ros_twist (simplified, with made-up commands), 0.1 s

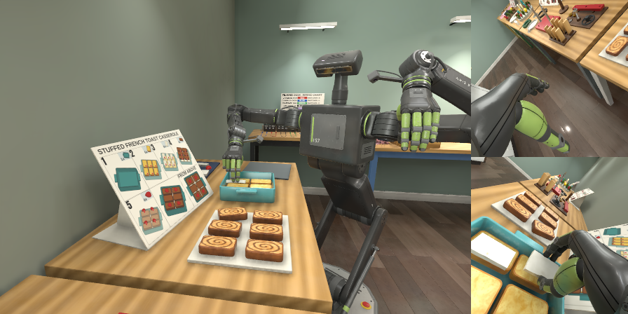R 481 -145 940, 20 20 -96, 69 66 28, 35, tips 15 22 124, 24 71 126, 6 72 125, -9 40 65, -22 39 58. L 352 370 1139, 1 0 -100, -91 -42 -1, 96, tips 15 12 123, 21 -106 124, 4 -106 125, -13 -107 122, -28 -104 102. Base. Camera 1073 588 1247, -61 -76 -23, -78 63 0

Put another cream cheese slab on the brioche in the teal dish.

right_twist: {linear: {x: 0.002, y: -0.001, z: -0.095}, angular: {x: 0.00, y: 0.00, z: 0.00}}
right_gripper: {position: 0.033}
right_thumb: {thumb_x: 0.000, thumb_y: 0.000, thumb_z: 0.000}
right_index: {index_x: 0.000, index_y: 0.000, index_z: 0.000}
right_middle: {middle_x: 0.000, middle_y: 0.000, middle_z: 0.000}
right_ring: {ring_x: 0.000, ring_y: 0.000, ring_z: 0.000}
right_little: {little_x: 0.000, little_y: 0.000, little_z: 0.000}
left_twist: {linear: {x: 0.001, y: -0.003, z: 0.001}, angular: {x: 0.00, y: 0.00, z: 0.00}}
left_gripper: {position: 0.096}
left_thumb: {thumb_x: 0.000, thumb_y: 0.000, thumb_z: 0.000}
left_index: {index_x: 0.000, index_y: 0.000, index_z: 0.000}
left_middle: {middle_x: 0.000, middle_y: 0.000, middle_z: 0.000}
left_ring: {ring_x: 0.000, ring_y: 0.000, ring_z: 0.000}
left_little: {little_x: 0.000, little_y: 0.000, little_z: 0.000}
cmd_vel: {linear: {x: 0.000, y: 0.000}, angular: {z: 0.00}}
